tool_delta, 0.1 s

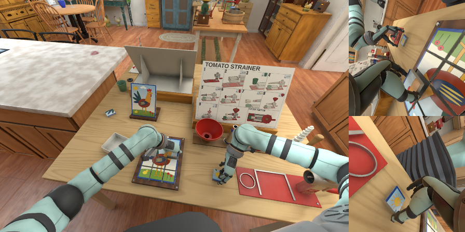R 206 609 238, -28 96 10, -32 0 -95, 47, tips 13 -1 104, 13 80 105, 5 36 63. L 3 600 341, 3 93 36, -99 -3 15, 31, tips 14 -9 105, 13 -69 105, 5 -38 52. Base. Camera 644, 1 72 69, 100 -1 0

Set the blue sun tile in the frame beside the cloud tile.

R503500508500500499499t500502500i500498500m500499500 L503498506495500503485t501488499i501511499m500500500 B500500500
